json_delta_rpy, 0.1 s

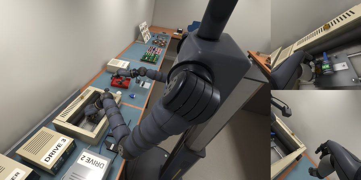R 502 -229 180, 56 10 -82, 77 31 56, 32, tips 15 15 124, 15 79 125, 6 43 74, -10 41 66, -21 39 59. L 522 61 62, 0 0 -100, -94 -35 0, 1, tips 3 -34 125, 26 -55 125, 6 -45 70, -10 -40 63, -21 -40 57. Base. Camera 130 491 764, 21 -74 -63, -93 -35 10

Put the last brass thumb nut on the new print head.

{"left": {"grip": 0.04, "thumb": {"thumb_x": 1.1, "thumb_y": 1.9, "thumb_z": 0.1}, "index": {"index_x": -0.8, "index_y": -1.8, "index_z": 0.0}}}
